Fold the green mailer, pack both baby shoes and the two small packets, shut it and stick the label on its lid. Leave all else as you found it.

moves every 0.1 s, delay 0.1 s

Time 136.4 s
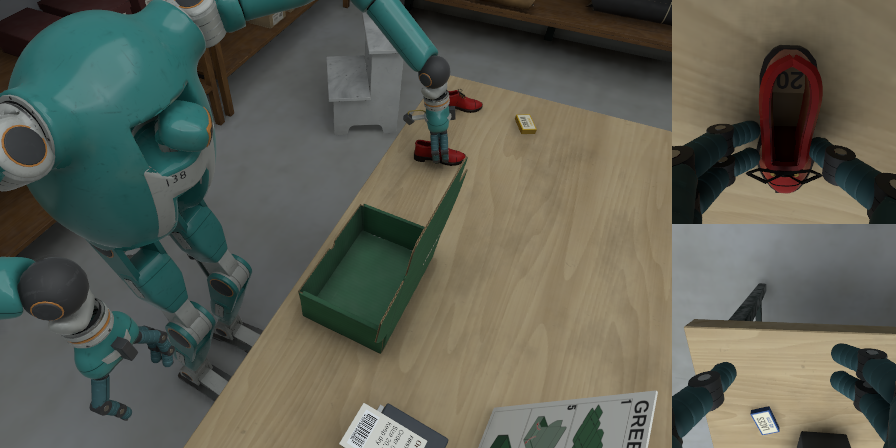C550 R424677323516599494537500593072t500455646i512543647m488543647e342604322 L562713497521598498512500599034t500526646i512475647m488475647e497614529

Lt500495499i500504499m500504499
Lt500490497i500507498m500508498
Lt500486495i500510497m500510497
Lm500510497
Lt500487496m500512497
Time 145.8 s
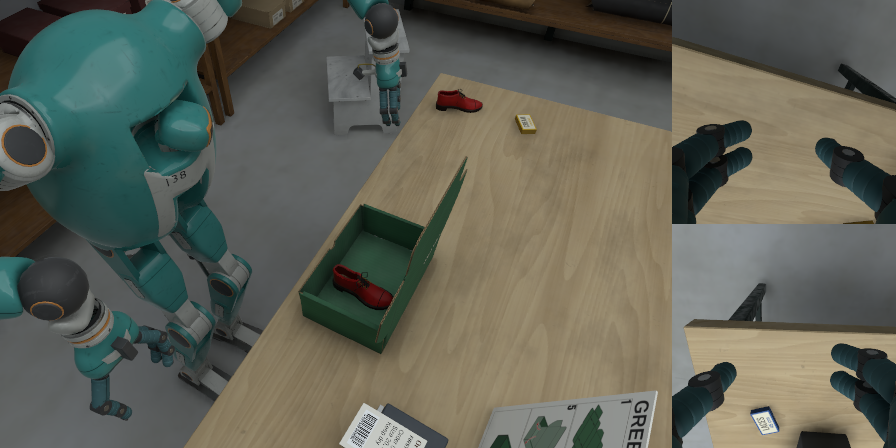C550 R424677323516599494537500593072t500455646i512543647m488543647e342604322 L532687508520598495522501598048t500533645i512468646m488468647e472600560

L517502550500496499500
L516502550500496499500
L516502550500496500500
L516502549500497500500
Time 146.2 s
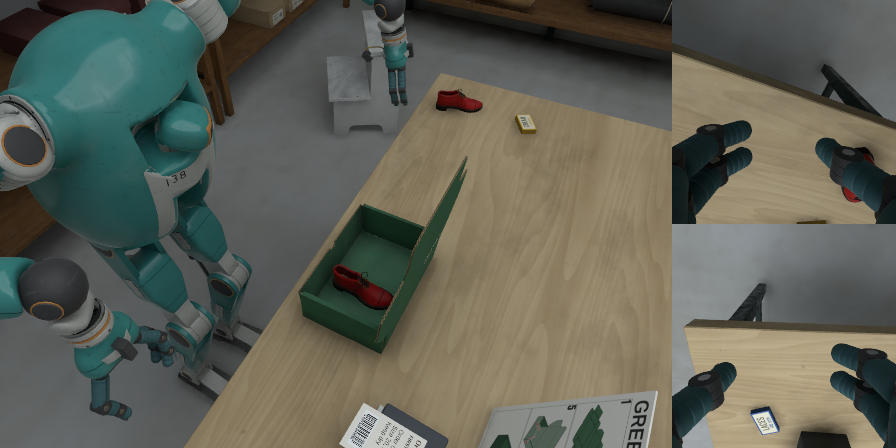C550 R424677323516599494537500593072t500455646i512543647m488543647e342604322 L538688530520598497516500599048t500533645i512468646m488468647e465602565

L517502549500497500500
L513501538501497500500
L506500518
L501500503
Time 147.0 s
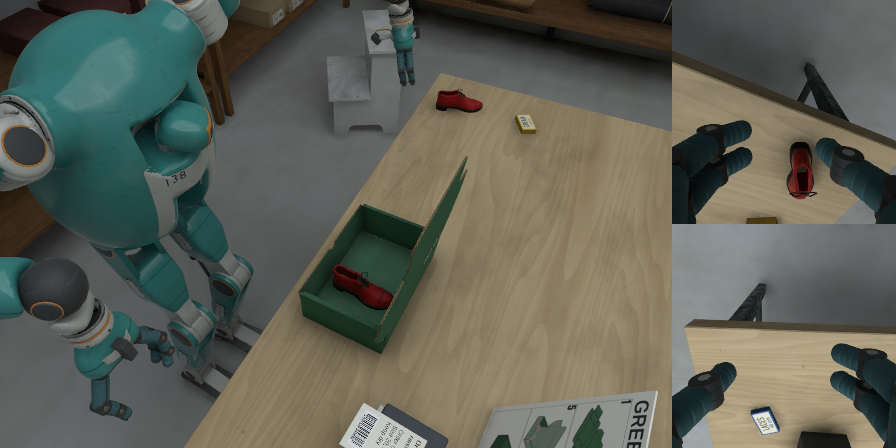C550 R424677323516599494537500593072t500455646i512543647m488543647e342604322 L543689549521598498511500599048t500533645i512468646m488468647e464603566

B508508500
B516516499
B524523498
B529528498
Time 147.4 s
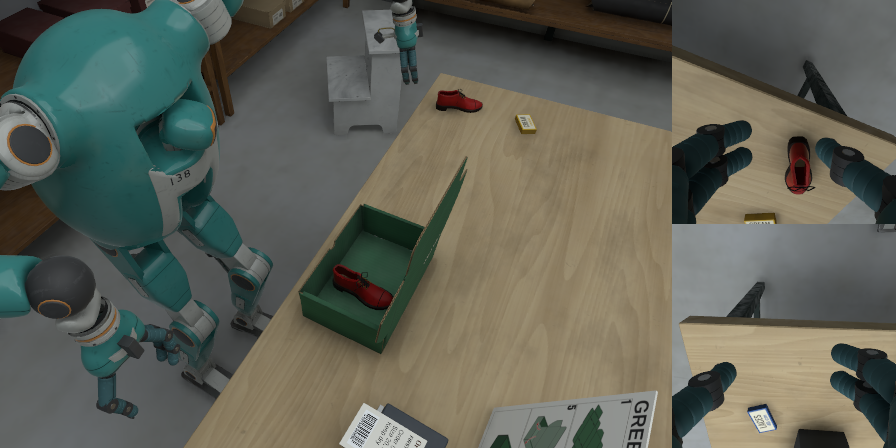C550 R429677325516599494537500593072t500455646i512543647m488543647e350604324 L549688551521598498512500599048t500533645i512468646m488468647e472603569

B531530498
B530530498
B527526498
B521521498
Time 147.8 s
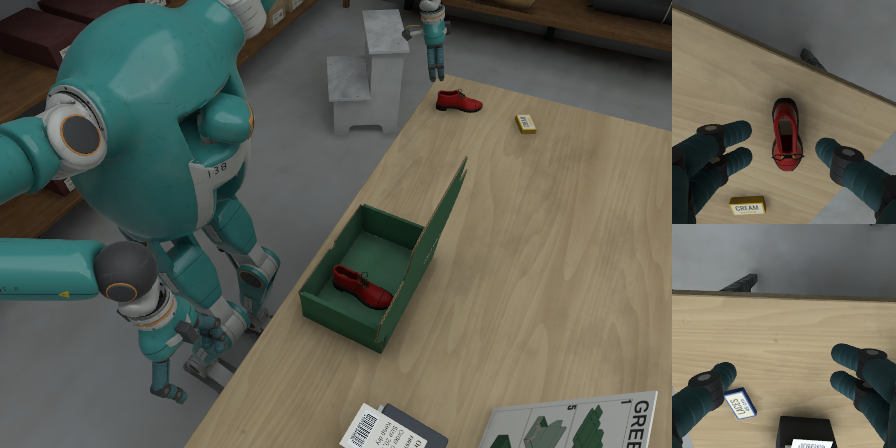C550 R447677330515599494537500593072t500455646i512543647m488543647e367604330 L568689556521598497512500599048t500533645i512468646m488468647e491603574

L498499499 B514513499
B506505500
hold
hold
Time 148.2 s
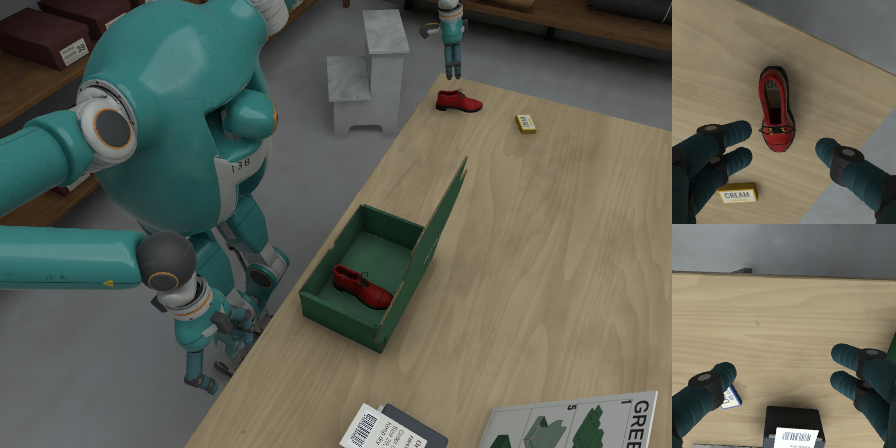C550 R454677332515599493537500593072t500455646i512543647m488543647e371604332 L575689557521598497512500599048t500533645i512468646m488468647e496603575

hold
hold
hold
L500500500
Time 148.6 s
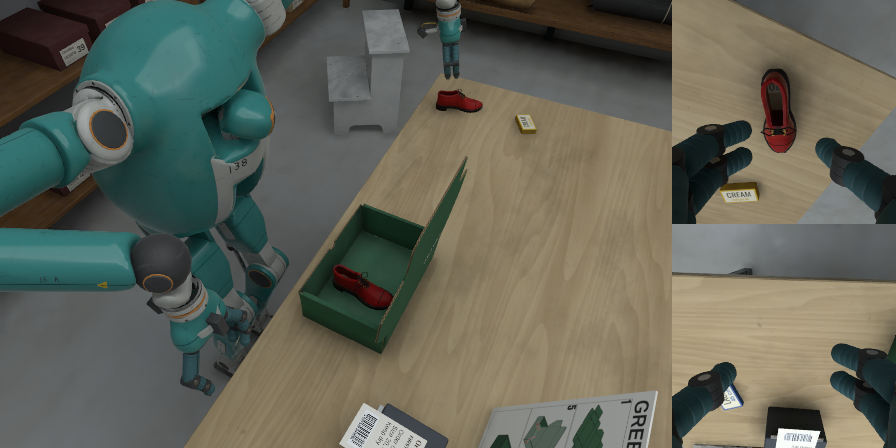C550 R453677332516599494537500593072t500455646i512543647m488543647e371604331 L574689557521598497512500599048t500533645i512468646m488468647e495603575

hold
hold
hold
L510515496500496500500t500507500i500493500m500493499
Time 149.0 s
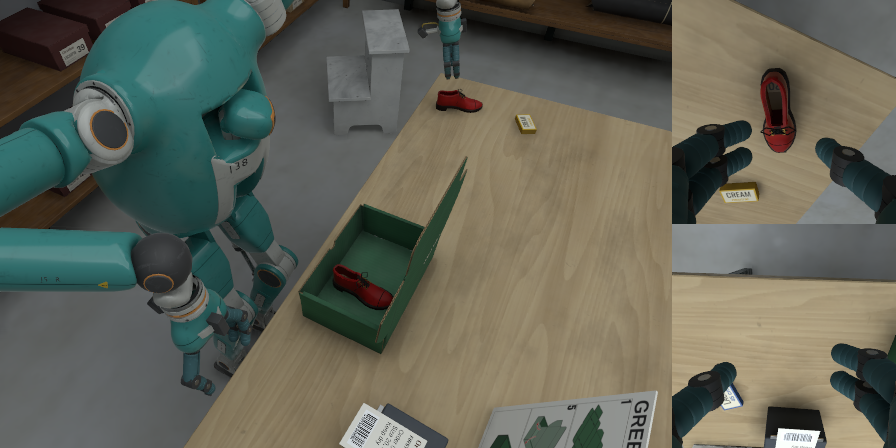C550 R453677332516599494537500593072t500455646i512543647m488543647e371604332 L574689557521598497512500599048t500533645i512468646m488468647e495603575

L520529493500493500500
L521534492500493500500t500506500
L516532494500494500500m500497500
L508529497500496500500
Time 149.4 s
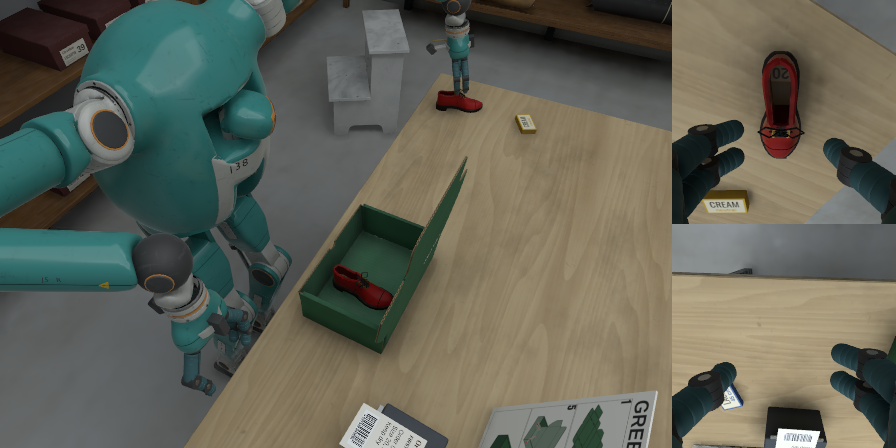C550 R453677332515599494537500593072t500455646i512543647m488543647e371604332 L582702555521598499503500600061t500539645i512461646m488461646e508606566

L503525499
L501523499
L500522499
L499514500
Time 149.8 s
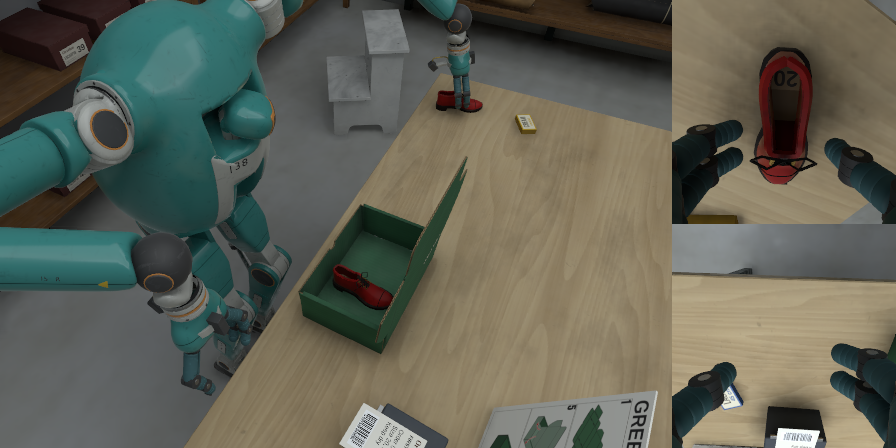C550 R453677332516599493537500593072t500455646i512543647m488543647e371604332 L583713554521598500501500600062t500540645i512461646m488461646e512611563

hold
hold
hold
Lt500496500i500504500m500504500
Lt500495500i500505500m500505500
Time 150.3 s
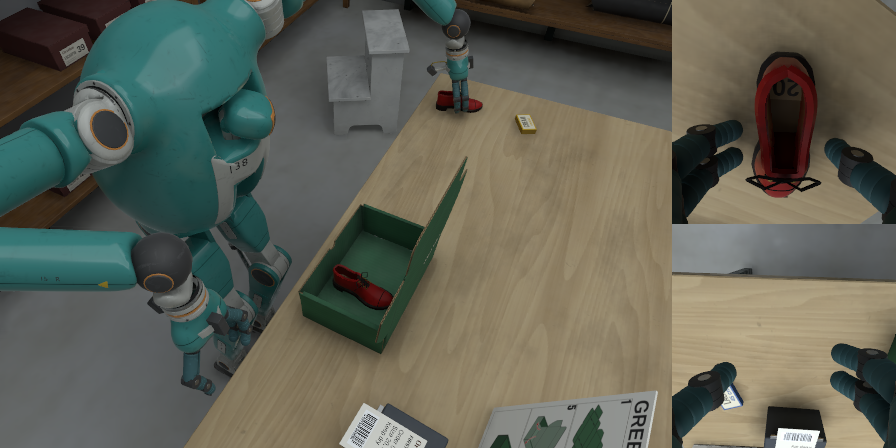C550 R453677332516599493537500593072t500455646i512543647m488543647e371604332 L583714554521598500501500600062t500540645i512461646m488461646e512611563

Lt500495500m500505500
Lt500495500i500505500m500505500
Lt500495500i500505500m500505500
Lt500495500i500505500m500505500
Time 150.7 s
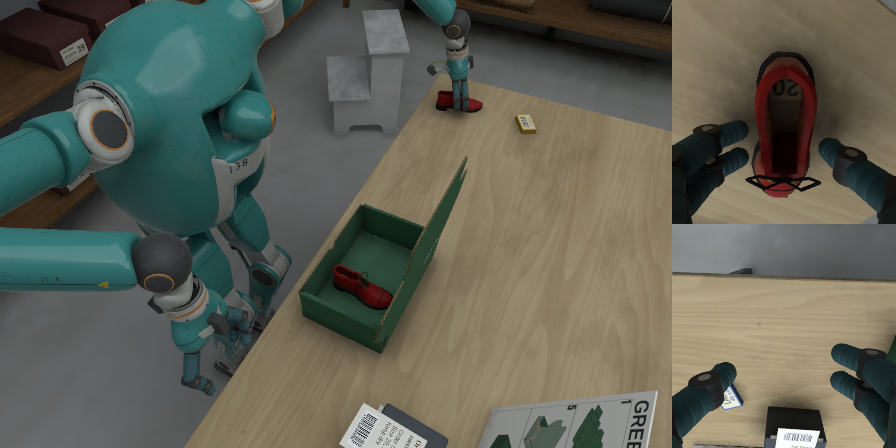C550 R453677332516599494537500593072t500455646i512543647m488543647e371604332 L583714554521598500501500600050t500534645i512467646m488467646e512611563

Lt500495500i500505500m500505500
Lt500495500i500505500m500505500
Lt500495500i500505500m500505500
Lt500495500i500505500m500505500
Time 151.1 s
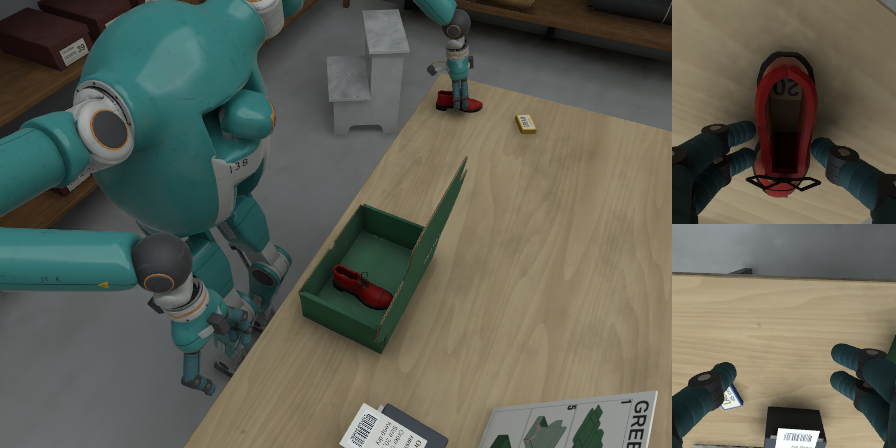C550 R453677332516599494537500593072t500455646i512543647m488543647e371604332 L583714554521598500501500600038t500528645i512472646m488472646e512611563

Lt500496500i500505500m500505500
Lt500501500i500499500m500501500
Lt500495499i500503499m500503499
Lt500490497i500507498m500506498
Lt500486495i500510497m500509497
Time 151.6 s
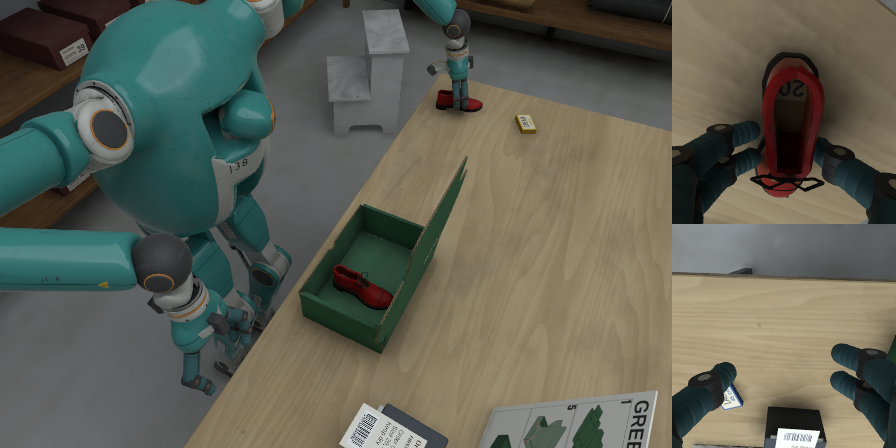C550 R453677332516599494537500593072t500455646i512543647m488543647e371604332 L583714554521598500501500600034t500525646i512475646m488475647e512611563

Lt500487496i500509498
Li500509498m500510497
hold
Lm500511497
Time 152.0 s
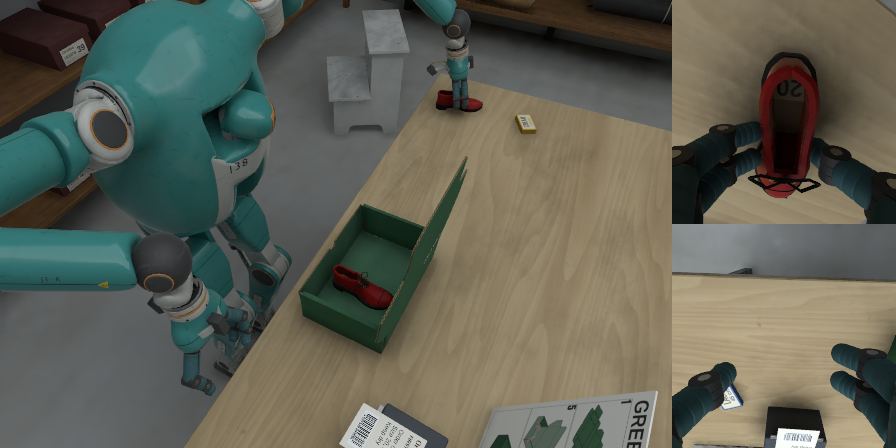C550 R453677332516599494537500593072t500455646i512543647m488543647e371604332 L583714554521598500501500600029t500523645i512477646m488476646e512611563

hold
L500498500t500490497i500506499m500509498
L501485500
L501470500t500489497i500506499m500510498
L501457500t500488497i500507499m500512497
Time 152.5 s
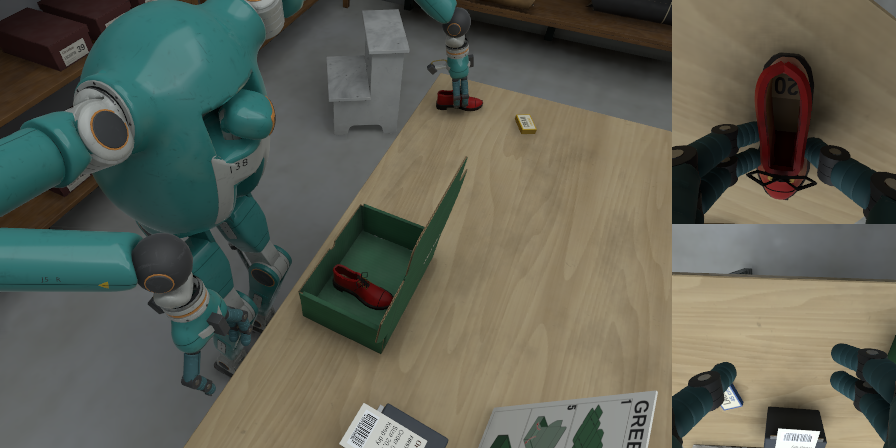C550 R453677332515599494537500593072t500455646i512543647m488543647e371604332 L583709554521598500501500600028t500522645i512478646m488476646e510609565

L500450499
L497448495t500488496i500508498m500513496
L494453489500501500500
L488471474500503500500
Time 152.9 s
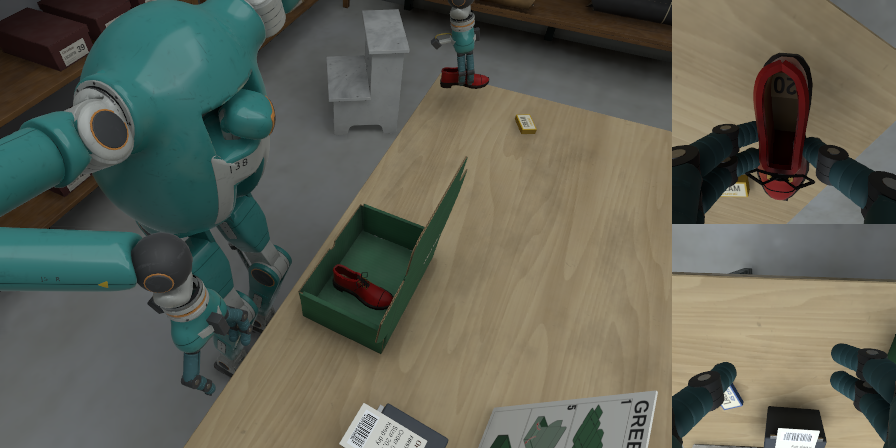C550 R453677332516599493537500593072t500455646i512543647m488543647e371604332 L582688553521598500501500600027t500521645i512478646m488476647e502603570

L481490460500504501500
L477499454500504501500
L477501453500504500500
L477501453500504500500
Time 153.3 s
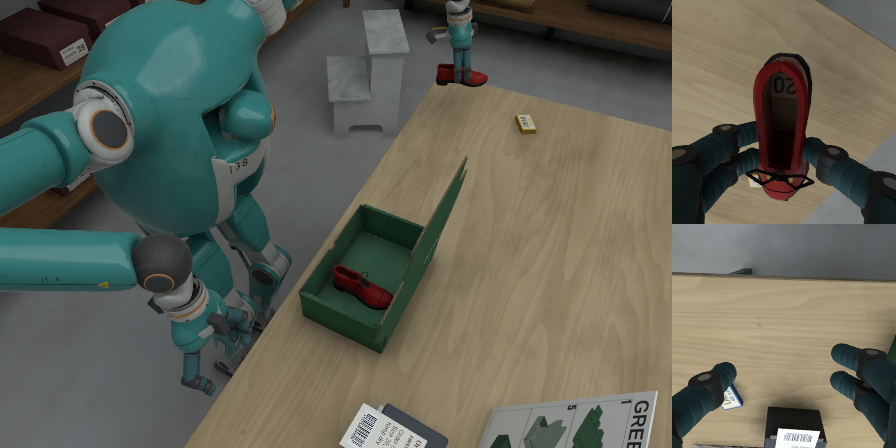C550 R453677332515599494537500593072t500455646i512543647m488543647e371604331 L575683536521598499507500600027t500521645i512478646m488476647e502602570

L476501453500505501500e508494489
L477500453500505501500
L477500453500504500500
L476501454500504500500
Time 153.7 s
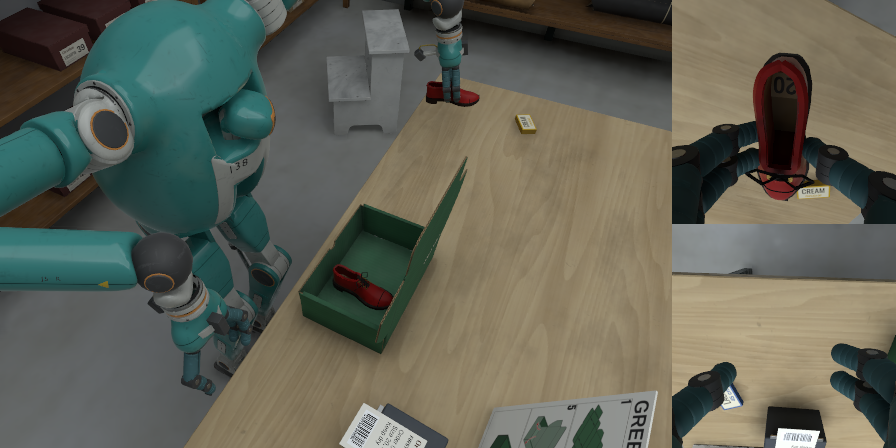C550 R453677332516599493537500593072t500455646i512543647m488543647e371604332 L566684514520598498514500599027t500521645i512478646m488476647e507600565

L477501454499505500500
L477500453499505501500
L476500452500504501500e519495471
L476501452500504500500e519493466
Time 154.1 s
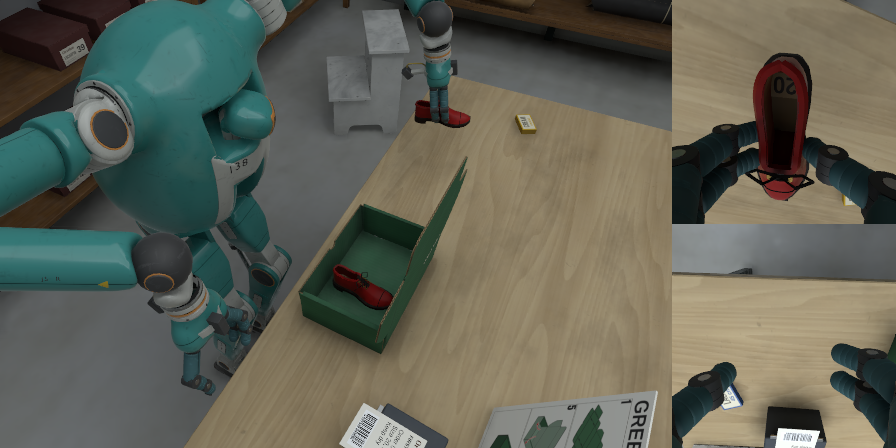C550 R453677332515599493537500593072t500455646i512543647m488543647e371604332 L556684494520598496520500598027t500521645i512478646m488476647e514598555

L477501453500505500500e517493467
L477500454499505500500e516496464
L476500454499505500500e515497461
L476501453500505500500e514497458
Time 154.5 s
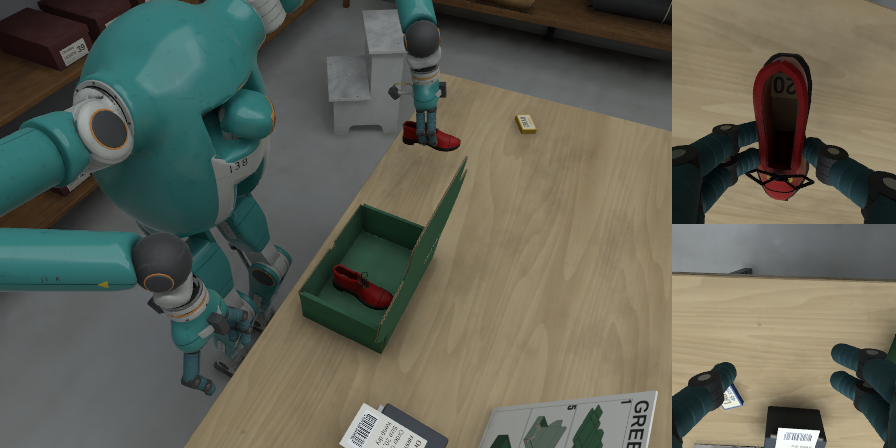C550 R453677332515599493538500593072t500455646i512543647m488543647e371604331 L547684472520598495527500596027t500521645i512478646m488476647e523596539

L477500453500504500500e512498456
L477500453499504500500e509498455
L476501453499505501500e507501455
L477500453499505500500e503499454
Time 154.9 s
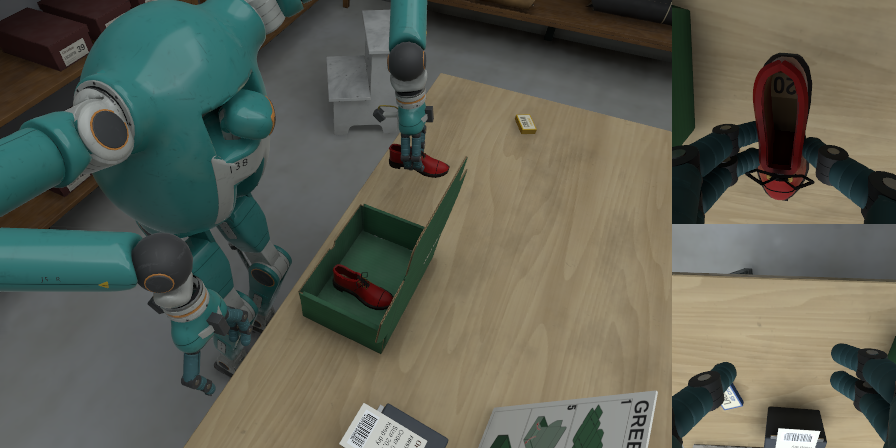C550 R453677332515599494537500593072t500455646i512543647m488543647e371604332 L538685451519598493534500594027t500521645i512478646m488476647e528596520

L477500454500504500500
L476501454500504500500
L476501454500504500500
L477500453499505500500
